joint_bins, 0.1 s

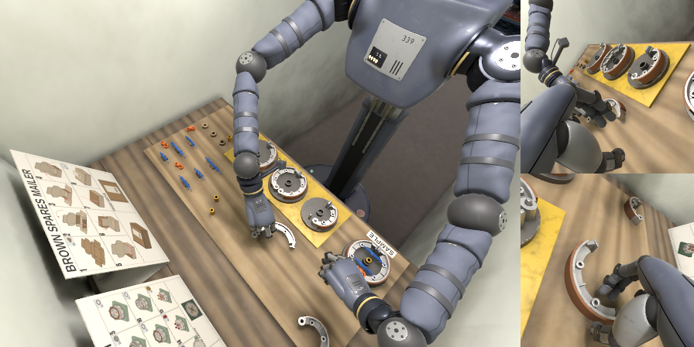R joints 63 14 -89 62 89 -40 -34, 575 34 46, 0 0 -100, 29 96 0, 36, tips 15 22 124, 24 72 125, 7 73 125, -10 40 66, -21 39 59. L joints 54 31 -34 45 92 -106 -113, 566 275 145, 1 -24 -97, 44 87 -21, 35, tips 15 -21 124, 24 -72 125, 6 -72 125, -10 -40 66, -21 -39 60. Torso joints 786. Base. Camera 806 240 800, -39 -40 -83, -75 66 3

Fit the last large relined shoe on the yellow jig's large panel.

126 127 129 125 129 128 124 95 128 128 128 128 128 128 128 128 128 128 128 128 128 128 128 128 128 128 128 128 128 128 94 128 128 128 128 128 128 128 128 128 128 128 128 128 128 128 128 128 128 128
